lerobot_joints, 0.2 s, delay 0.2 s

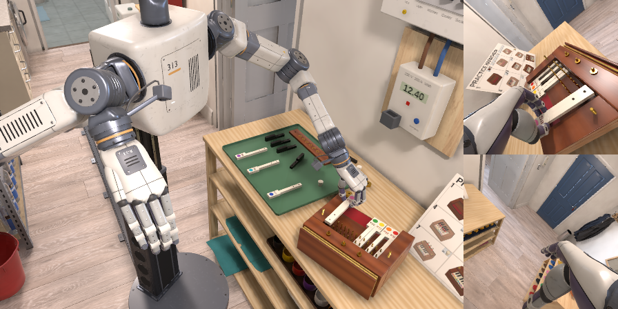R joints 116 95 -83 132 -101 95 -127, 390 -410 577, 0 0 -100, 94 -34 0, 96, tips 15 -12 123, 21 106 124, 4 106 125, -13 107 122, -28 104 102. L joints 41 51 -73 88 28 -38 44, 568 284 138, 3 8 -100, -97 22 -2, 18, tips 15 -29 124, 24 -61 125, 7 -62 125, -10 -43 56, -22 -42 51. Torso joints 911. Base. Camera 741 -711 1056, -43 66 -61, 84 55 0
{"right_j1.pos": 115.8, "right_j2.pos": 94.9, "right_j3.pos": -83.2, "right_j4.pos": 131.9, "right_j5.pos": -100.6, "right_j6.pos": 94.6, "right_j7.pos": -127.0, "right_grip.pos": 100, "right_thumb_x.pos": 15.0, "right_thumb_y.pos": -12.0, "right_thumb_z.pos": 123.1, "right_index_x.pos": 21.1, "right_index_y.pos": 105.7, "right_index_z.pos": 124.2, "right_middle_x.pos": 4.0, "right_middle_y.pos": 106.3, "right_middle_z.pos": 125.3, "right_ring_x.pos": -12.5, "right_ring_y.pos": 106.7, "right_ring_z.pos": 121.6, "right_little_x.pos": -28.1, "right_little_y.pos": 104.4, "right_little_z.pos": 102.2, "left_j1.pos": 40.8, "left_j2.pos": 50.9, "left_j3.pos": -72.6, "left_j4.pos": 88.4, "left_j5.pos": 27.9, "left_j6.pos": -38.5, "left_j7.pos": 44.3, "left_grip.pos": 18, "left_thumb_x.pos": 15.2, "left_thumb_y.pos": -28.8, "left_thumb_z.pos": 124.2, "left_index_x.pos": 24.3, "left_index_y.pos": -61.3, "left_index_z.pos": 125.2, "left_middle_x.pos": 6.7, "left_middle_y.pos": -61.6, "left_middle_z.pos": 125.2, "left_ring_x.pos": -10.3, "left_ring_y.pos": -43.1, "left_ring_z.pos": 55.9, "left_little_x.pos": -22.0, "left_little_y.pos": -41.9, "left_little_z.pos": 50.8, "t1.pos": 911.2, "forward.pos": 0.0, "left.pos": 0.0, "turn_left.pos": 0.0}

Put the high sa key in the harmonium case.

{"right_j1.pos": 115.8, "right_j2.pos": 94.9, "right_j3.pos": -83.2, "right_j4.pos": 131.9, "right_j5.pos": -100.6, "right_j6.pos": 94.6, "right_j7.pos": -127.0, "right_grip.pos": 100, "right_thumb_x.pos": 14.9, "right_thumb_y.pos": -12.0, "right_thumb_z.pos": 123.1, "right_index_x.pos": 21.1, "right_index_y.pos": 105.6, "right_index_z.pos": 124.2, "right_middle_x.pos": 3.9, "right_middle_y.pos": 106.3, "right_middle_z.pos": 125.3, "right_ring_x.pos": -12.6, "right_ring_y.pos": 106.7, "right_ring_z.pos": 121.6, "right_little_x.pos": -28.2, "right_little_y.pos": 104.3, "right_little_z.pos": 102.2, "left_j1.pos": 40.2, "left_j2.pos": 50.0, "left_j3.pos": -72.5, "left_j4.pos": 87.0, "left_j5.pos": 27.2, "left_j6.pos": -37.6, "left_j7.pos": 44.4, "left_grip.pos": 3, "left_thumb_x.pos": 17.6, "left_thumb_y.pos": -46.6, "left_thumb_z.pos": 119.1, "left_index_x.pos": 22.8, "left_index_y.pos": -52.8, "left_index_z.pos": 122.3, "left_middle_x.pos": 5.6, "left_middle_y.pos": -54.0, "left_middle_z.pos": 122.1, "left_ring_x.pos": -10.6, "left_ring_y.pos": -42.6, "left_ring_z.pos": 55.7, "left_little_x.pos": -21.6, "left_little_y.pos": -41.9, "left_little_z.pos": 50.7, "t1.pos": 911.2, "forward.pos": 0.0, "left.pos": 0.0, "turn_left.pos": 0.0}
